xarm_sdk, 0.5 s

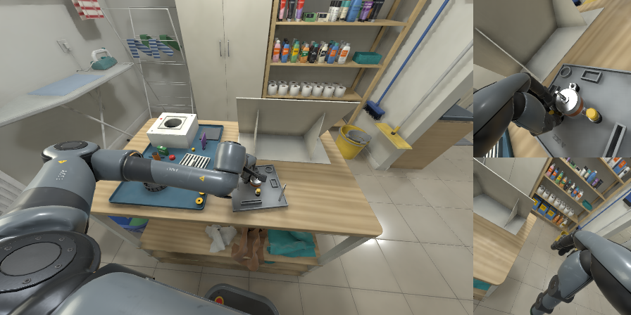R 380 -419 372, 1 0 -100, 100 0 1, 96, tips 17 -13 122, 29 106 123, 6 107 125, -18 107 121. L 489 76 40, -1 2 -100, -99 15 1, 4, tips 17 -36 123, 24 -56 124, 6 -56 124, -14 -43 57. Base. Head 15 45. Camera 129 21 512, 68 18 -71, 25 -97 0
right.set_servo_cartesian([380.2, -418.5, 371.8, 179.5, 0.0, 90.3])
right.set_gripper_position(850)
right.move_thumb(16.9, -12.7, 121.9)
right.move_index(29.1, 106.0, 123.5)
right.move_middle(5.6, 107.0, 124.6)
right.move_ring(-18.0, 106.8, 121.1)
left.set_servo_cartesian([489.3, 75.5, 40.3, 179.2, 0.8, -98.8])
left.set_gripper_position(31)
left.move_thumb(17.3, -36.4, 123.1)
left.move_index(24.3, -56.3, 123.8)
left.move_middle(5.6, -56.5, 124.0)
left.move_ring(-13.5, -42.8, 56.7)
base.move(0.0, 0.0, 0.0)
head.move(14.6, 45.2)

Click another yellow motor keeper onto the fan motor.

right.set_servo_cartesian([380.3, -418.8, 371.4, 179.5, 0.0, 90.3])
right.move_thumb(16.8, -12.7, 121.9)
right.move_index(29.1, 105.9, 123.5)
left.set_servo_cartesian([489.9, 74.6, 43.0, 179.3, 0.8, -98.8])
left.set_gripper_position(0)
left.move_thumb(20.2, -59.0, 113.7)
left.move_index(23.3, -45.2, 119.5)
left.move_middle(5.6, -44.5, 118.0)
left.move_ring(-13.5, -42.8, 56.8)
